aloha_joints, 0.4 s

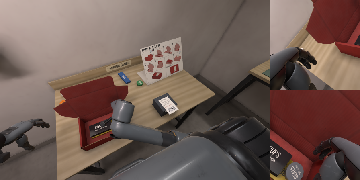R joints 3 23 -51 130 -13 -93 53, 412 -54 110, -2 -1 -100, 100 1 -2, 80, tips 17 -2 124, 28 95 125, 6 95 125, -17 95 121. L joints -20 50 8 137 53 -69 0, 433 320 151, 0 1 -100, -90 43 0, 82, tips 16 2 123, 28 -95 125, 6 -96 125, -17 -96 121. Torso joints 702. Base. Head -24 50. Camera 121 -30 652, 59 -26 -77, -41 -91 0
[-0.351, 0.881, 0.134, 2.386, 0.926, -1.202, 0.007, 0.85, 0.016, 0.002, 0.123, 0.028, -0.095, 0.125, 0.006, -0.096, 0.125, -0.017, -0.096, 0.121, 0.051, 0.394, -0.890, 2.275, -0.233, -1.630, 0.919, 0.83, 0.017, -0.002, 0.124, 0.028, 0.095, 0.125, 0.006, 0.095, 0.125, -0.017, 0.095, 0.121, 0.702, 0.000, 0.000, 0.000, -0.420, 0.871]

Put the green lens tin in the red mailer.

[-0.350, 0.882, 0.134, 2.385, 0.927, -1.202, 0.006, 0.85, 0.017, 0.002, 0.123, 0.028, -0.095, 0.125, 0.006, -0.096, 0.125, -0.017, -0.096, 0.121, -0.065, 0.543, -0.612, 2.416, 0.037, -1.652, 0.723, 0.83, 0.017, -0.002, 0.124, 0.028, 0.095, 0.125, 0.006, 0.095, 0.125, -0.017, 0.095, 0.121, 0.702, 0.000, 0.000, 0.000, -0.417, 0.871]
